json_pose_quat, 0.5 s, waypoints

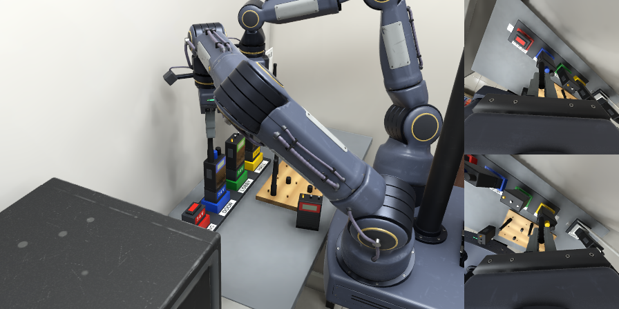R 489 -151 247, 0 0 -100, 61 -79 0, 10. L 490 77 246, -1 -1 -100, 55 -84 0, 10. Base. Camera 17 915 763, 38 -77 -52, -89 -45 1
{"right": {"position": [0.489, -0.151, 0.247], "rotation": [0.001, -0.947, -0.321, -0.003], "gripper": 0.010}, "left": {"position": [0.490, 0.077, 0.246], "rotation": [0.002, 0.958, 0.287, -0.006], "gripper": 0.010}, "base": [0.000, 0.000, 0.000]}

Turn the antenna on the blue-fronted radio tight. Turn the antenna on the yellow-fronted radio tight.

{"right": {"position": [0.489, -0.151, 0.246], "rotation": [0.000, -0.971, -0.239, -0.002], "gripper": 0.000}, "left": {"rotation": [0.002, 0.978, 0.206, 0.000], "gripper": 0.000}}
